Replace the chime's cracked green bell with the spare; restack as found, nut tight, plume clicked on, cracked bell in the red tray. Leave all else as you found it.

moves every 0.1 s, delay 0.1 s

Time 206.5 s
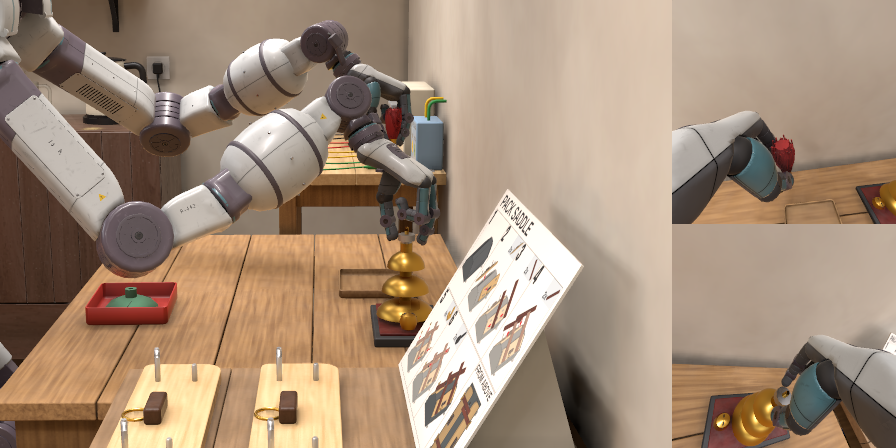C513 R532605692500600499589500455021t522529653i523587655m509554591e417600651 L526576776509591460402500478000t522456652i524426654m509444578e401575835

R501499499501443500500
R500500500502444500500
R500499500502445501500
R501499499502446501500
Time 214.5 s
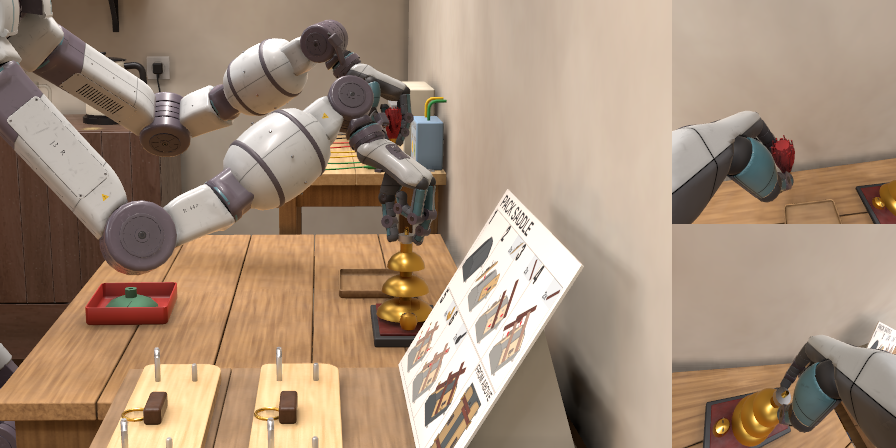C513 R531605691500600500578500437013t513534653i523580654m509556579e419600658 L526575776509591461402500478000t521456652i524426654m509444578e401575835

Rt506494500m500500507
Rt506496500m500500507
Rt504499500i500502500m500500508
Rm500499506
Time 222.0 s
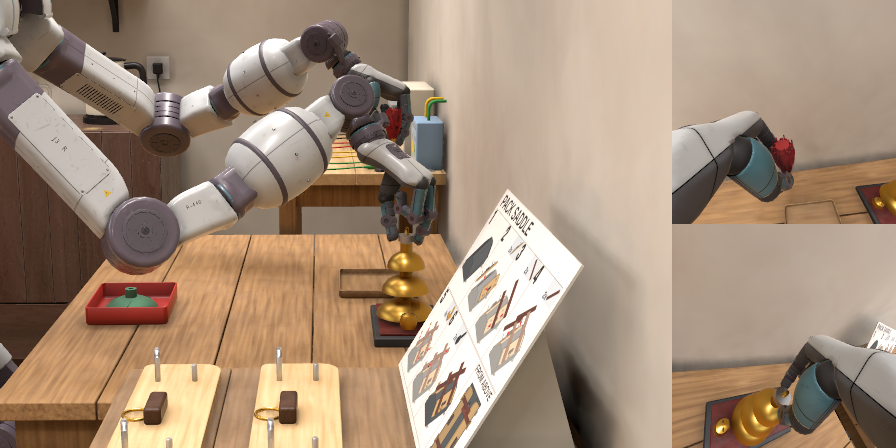C513 R531605692500600500577500437017t514531652i523583654m509555582e420598654 L526575776509591461402500478000t522456652i524426654m509444578e401575835

Ri499504500m499499509
Ri500501501m499500507
Rt502500501
hold
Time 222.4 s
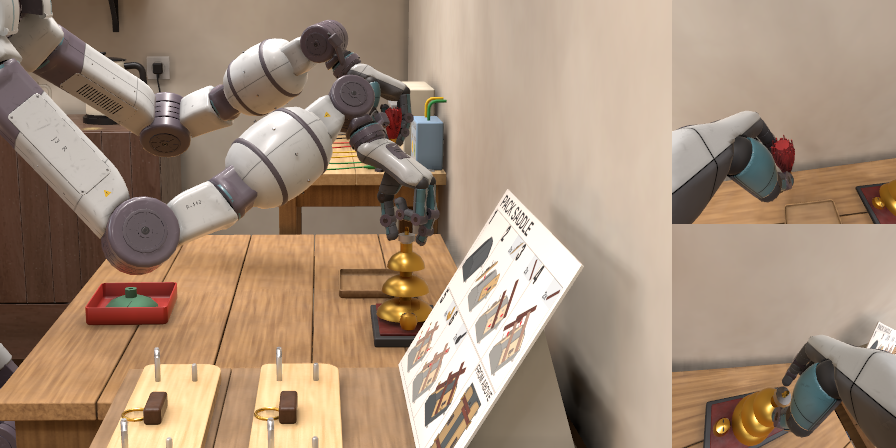C513 R531605691500600500577500437022t520528653i522588655m508554591e420598654 L526575776509591461402500478000t522456652i524426654m509444578e401575835

hold
R500492500i500501500
R500484499500499499500t500496500i499504500 L500500499
R501476493500496498500m500500501e505493488 L500501491500501500500
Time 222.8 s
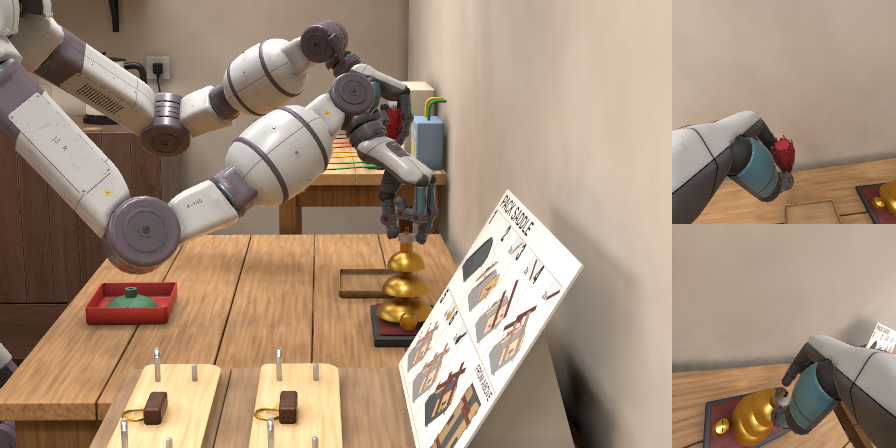C513 R531602691500600500577500437022t521528653i523588655m508554592e421598654 L526576776509591461402500478000t522456652i524426654m509444578e401575835

R502477486499491497500t500497500 L500504481
R504483479499487495500 L501507466500502500500
R504494475499484494500 L501510454500503500500
R504499473499483494500 L502511446500503500500
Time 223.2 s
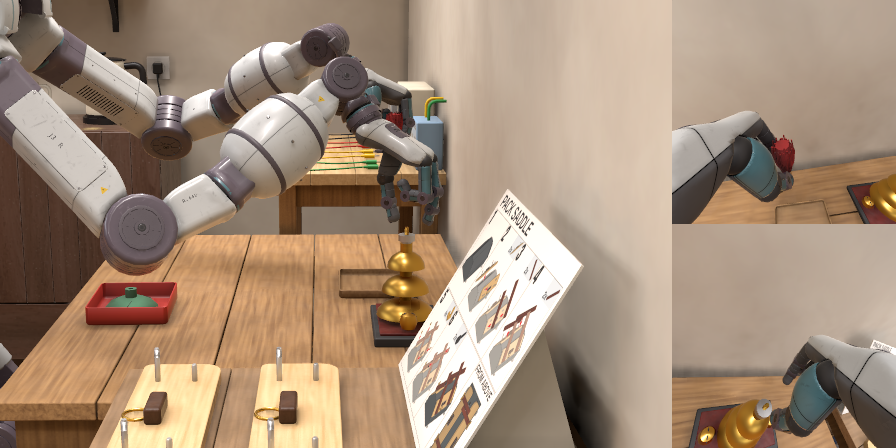C513 R533595685506600499586494449027t521525653i522591655m508554593e421596646 L526578766508591460402500481000t522456652i524426654m509444578e403576832

R504499473499483494500 L502511445500503500500e514506472
R504499474499483493500 L501511444500503500500e514505472
R504499474499483493500 L501511445500503500500
R503500474499483493500 L501512444500503500500
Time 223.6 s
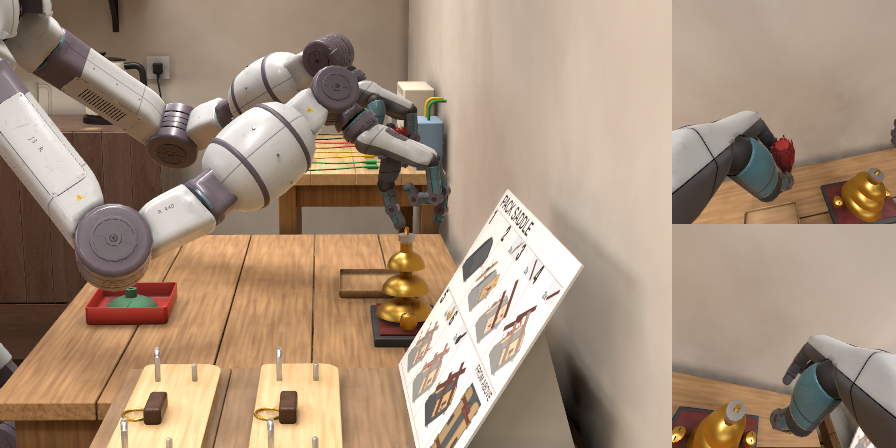C513 R535594673517599499595484475027t521525653i522592655m508554593e413597626 L527583739505591460401500486000t522456652i524426654m509444578e411580816

R504499473500483493500 L502511443500503499500
R504500473500483494500 L502511444500503499500
R504500473499483494500 L501511446500503500500e512502468
R504500473499483493500 L501510453500503500500e510500472
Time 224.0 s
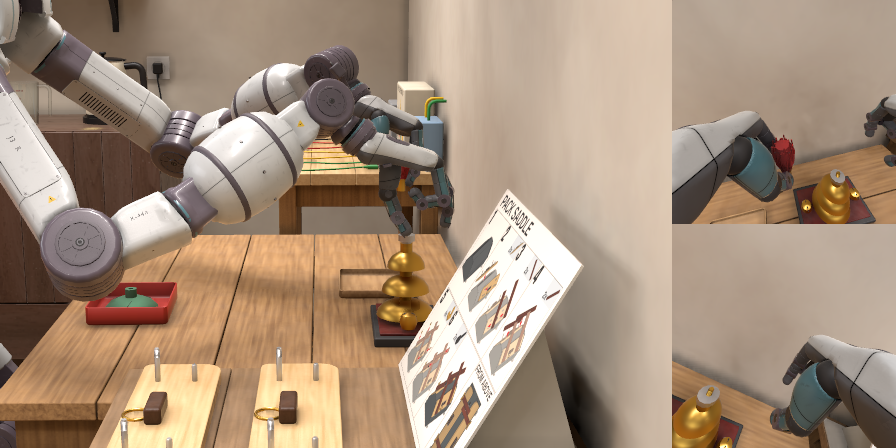C513 R537593662525597502597475499027t521525653i522592655m508554593e406595611 L528588716504591459400500490000t522456652i524426654m509444578e416582802

R504500474500483493500 L501509461e508501475
R504500476500485494500 L500507470
R503500480500488495500 L500506477
R502500488500493497500 L500505480500501500500
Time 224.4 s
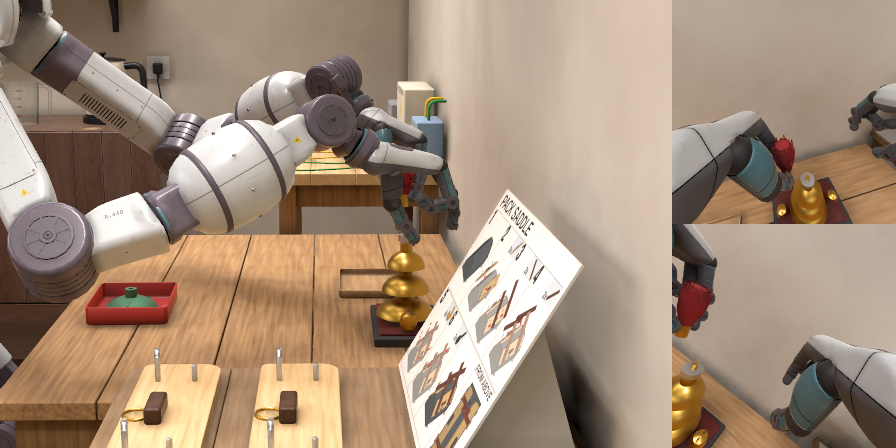C513 R539593653533594507592467520027t521525653i522592655m508554593e400590598 L528591702503591459400500492000t522456652i524426654m509444578e419582793

L500506481
L501505482
L501505485
L500503490
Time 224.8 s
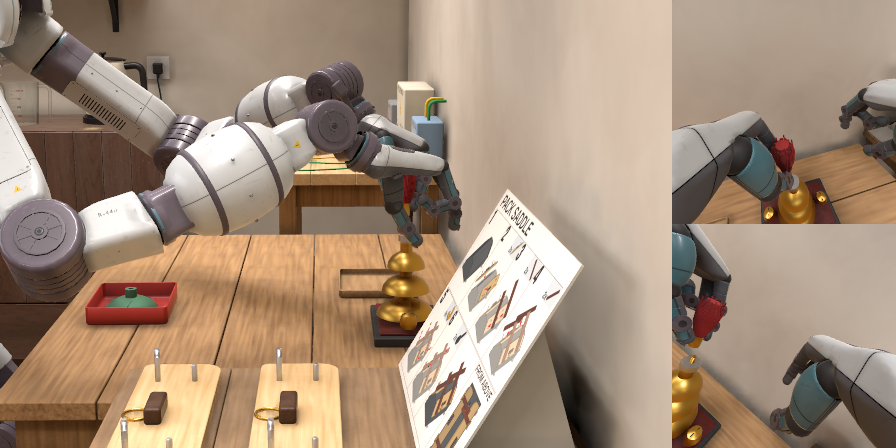C513 R540593652533594508591466522027t521525653i522592655m508554593e399590597 L529593695503591460400500493000t522456652i524426654m509444578e420583788

hold
hold
hold
hold
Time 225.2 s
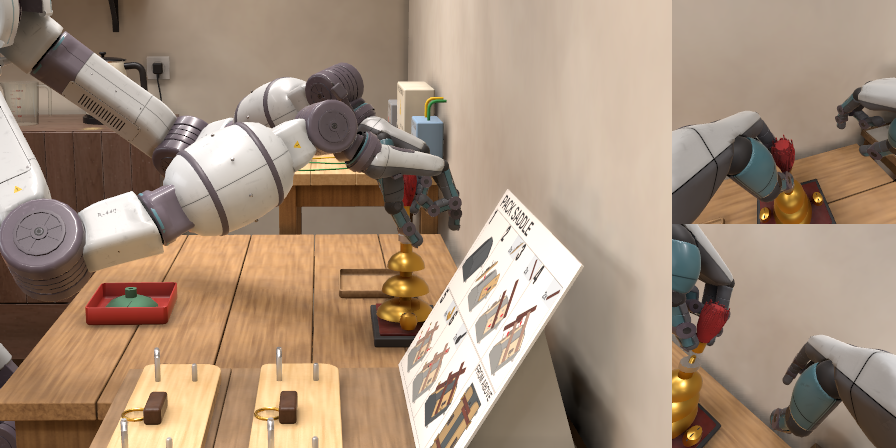C513 R540593651533594508591466522027t521525653i522592655m508554593e399590597 L529594693503591460400500493000t522456652i524426654m509444578e420583786

hold
L500503501
L501506502
L501508502
L501509501
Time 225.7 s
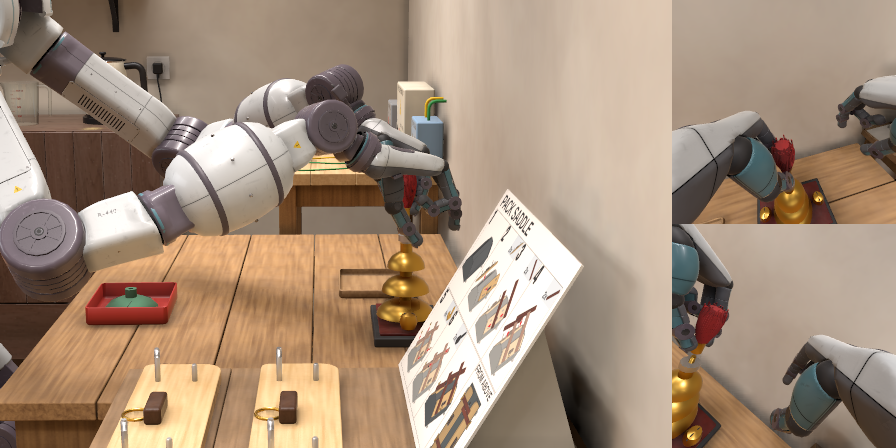C513 R540593651533594508591466522027t521525653i522592655m508554593e399590597 L529595694503591460400500492000t522456652i524426654m509444578e419584786

L500509501
L500508500
L500504500
hold
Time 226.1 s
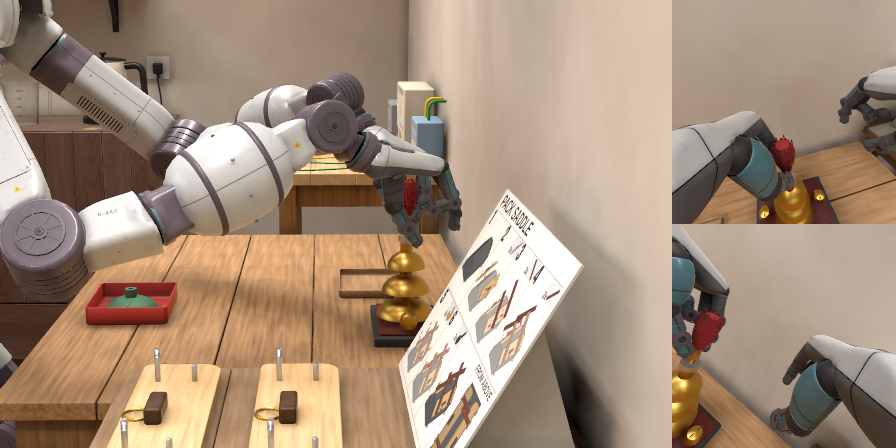C513 R540593651533594508591466522027t521525653i522592655m508554593e399590597 L529598694503591459400500493000t522456652i524426654m509444578e418585786

hold
hold
hold
L500498500
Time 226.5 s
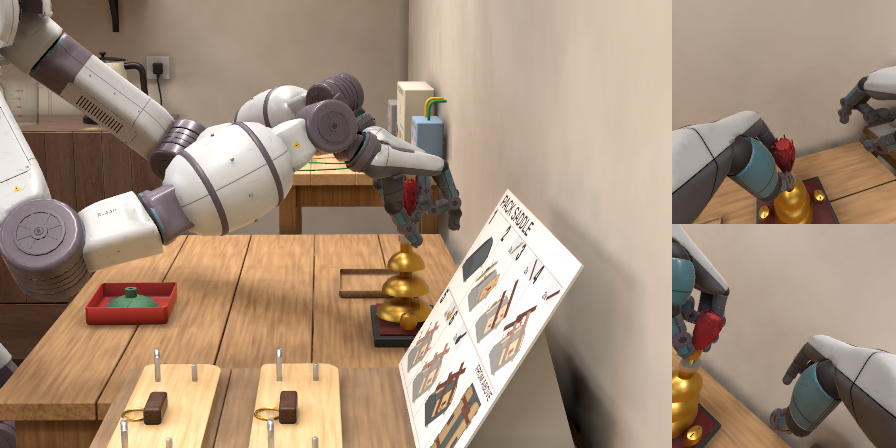C513 R540593651533594508591466522027t521525653i522592655m508554593e399590597 L529598694503591459400500493000t522456652i524426654m509444578e418585786

L500494500
L500490500e504494502
L500489500e504494503
L500493500
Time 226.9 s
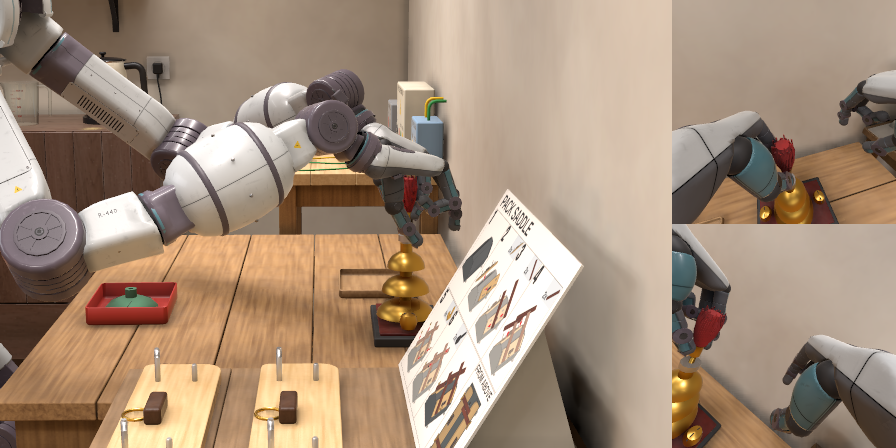C513 R540593651533594508591466522027t521525653i522592655m508554593e399590597 L529596694503591459400500492000t522456652i524426654m509444578e419584787

hold
hold
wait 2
L500501500
L501504499
